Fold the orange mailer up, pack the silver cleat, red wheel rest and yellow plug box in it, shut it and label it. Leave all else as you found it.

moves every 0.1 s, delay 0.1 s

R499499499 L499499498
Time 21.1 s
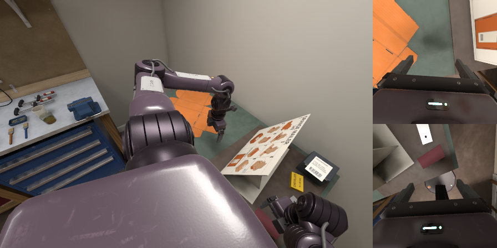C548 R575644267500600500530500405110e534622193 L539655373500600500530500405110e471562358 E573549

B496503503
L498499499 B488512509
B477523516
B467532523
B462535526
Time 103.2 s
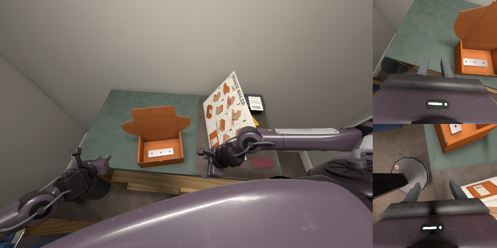C556 R526664302469595508515496599074e618569288 L413651311491571570599500513030e374560212 E484556

R552503488
R551504490
R552505491
R553505492
R552505493
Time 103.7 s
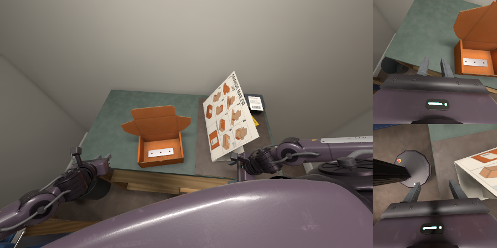C556 R554666296466594506517500599074e628546274 L413651311491571570599500513030e374561213 E484556

R552506497e501480487
R551507503
R548510512500497499500
R545514519499493497500
R540516528499492497500
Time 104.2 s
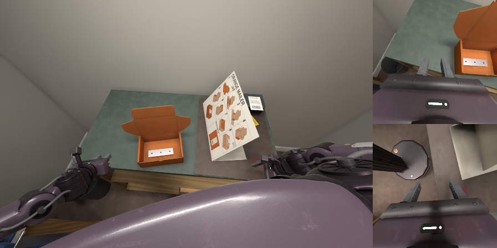C556 R583670298467594505515500599074e628536269 L413651311491571570599500513030e374561213 E484556

R536516534500492497500
R534516536500492496500
R531515532500492496500
R518509518
R505502505
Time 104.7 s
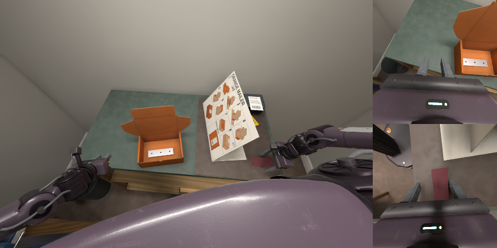C556 R603679315472596500499500600074e627547275 L412651311491571570599500513030e374560212 E484556

hold
hold
hold
hold
hold
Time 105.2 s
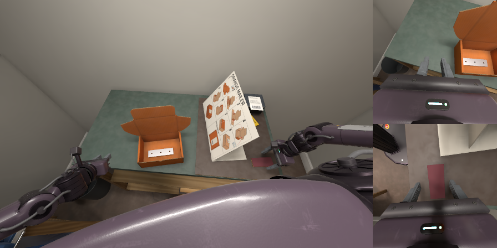C556 R604679317472596500498500600074e627548276 L413651311491571570599500513030e374560213 E484556

R499500500500499500500
hold
hold
hold
R499513501
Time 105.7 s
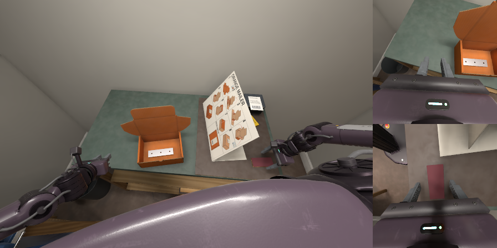C556 R604680317472596499497500600074e627549276 L413651311491571570599500513030e374560212 E484556

R499525503
R499524502
R500515500
R500507499
hold
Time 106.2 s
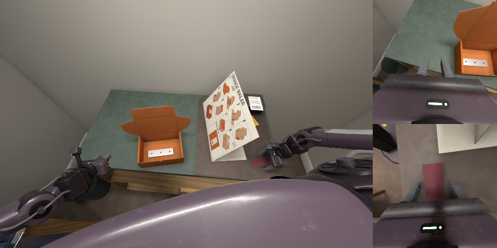C556 R604690318472596499497500600074e625557279 L412651311491571570599500513030e374560212 E484556

hold
R499499498500500500464
hold
hold
hold
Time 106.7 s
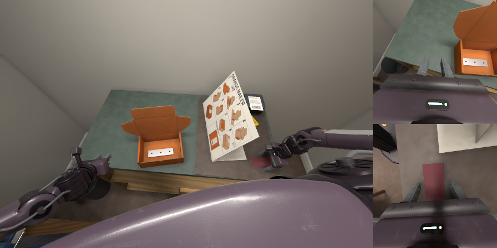C556 R604690318472596499497500600073e625557279 L413651311491571570599500513030e374560212 E484556

hold
hold
hold
hold
R497478494501508502500
R492458487501515504500
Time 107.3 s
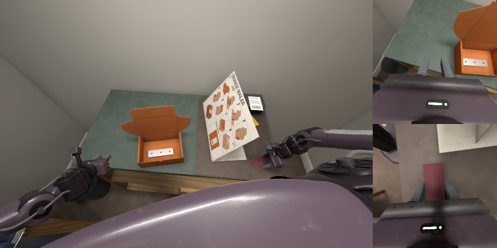C556 R603686317471596501502500600049e626554277 L412651311491571570599500513030e374560212 E484556

R484459475501518505500
R474470466501518506500
R468478464502518507500
R464483466502517506500e500481488
R458485473501517505500e500491490
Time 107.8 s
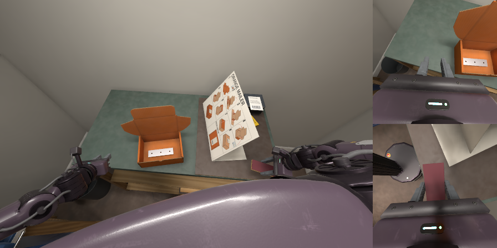C556 R592671303465593513533499595049e628537271 L413651311491571570599500513030e374560213 E484556

R453487483501516504500
R450491491501515503500
R447493498502515502500
R446494502502515502500
R447494503501516502500
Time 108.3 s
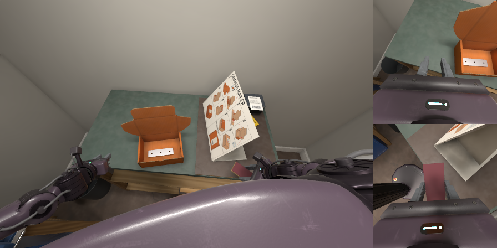C556 R564666297465590526560499580049e628538270 L413651311491571570599500513030e374561213 E484556

R447494504501516502500
R447494506502515502500
R448496509501514501500
R449497511500512500500
R450497514500511499500
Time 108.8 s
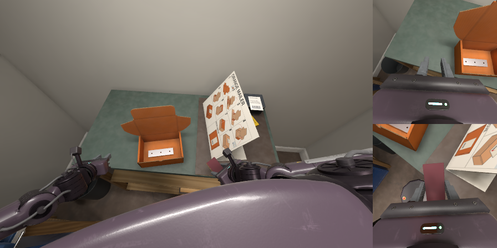C556 R535663301472589537580501560049e625560279 L413651311491571570599500513030e374560213 E484556

R450498516499510499500
R450499518499509499500
R451499519500509499500
R452498518500510499500e445564495
R452498518499511499500e438565483
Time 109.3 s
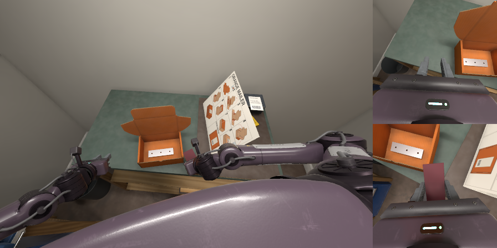C556 R507663311481589541590499544049e606589290 L413651311491571570599500513030e374560212 E484556

R453499517499511499500e434554479
R452499517499510499500e434538485
R451498518499509499500e435523496
R451498519499509499500e438510507
R451500519500509499500
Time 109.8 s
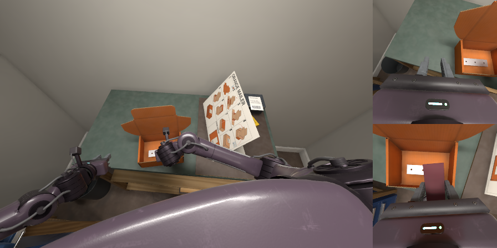C556 R480662322491591541597498525049e572615283 L413651311491571570599500513030e375560213 E484556

R453505518499509500500
R462520516496506501500
R473535512494503501500
R487546508492501501500
R498549505491499502500
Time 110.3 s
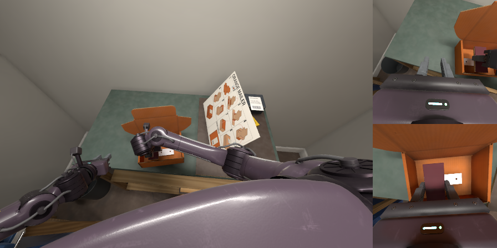C556 R459674330498594534599498512049e546612290 L413651311491571570599500513030e375560212 E484556

R502537502
R502519501499499501510
R502507501
hold
hold
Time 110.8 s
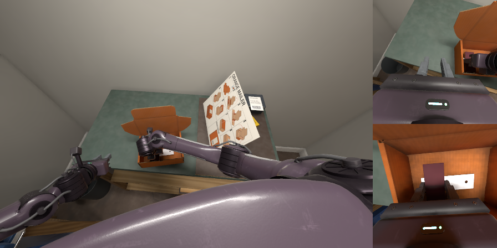C556 R459688331497596527599500513049e542610291 L413651311491571570599500513030e375560212 E484556

R502500500
hold
hold
R501499499
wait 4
R503499499
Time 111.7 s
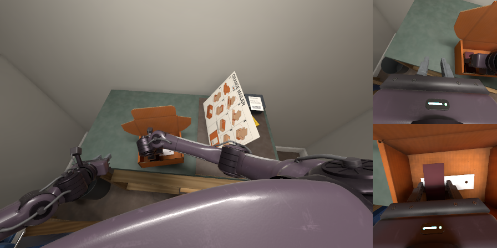C556 R459688331496596528599500514059e542610292 L413651311491571570599500513030e375560212 E484556

hold
hold
hold
hold
Re498503495
Re500507487
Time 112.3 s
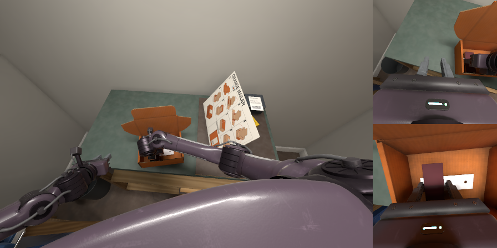C556 R460688331496596528599500514059e543611291 L413651311491571570599500513030e375560212 E484556

R501499499e500509483
Re499508483
Re498507484
Re497506485
Re495505486
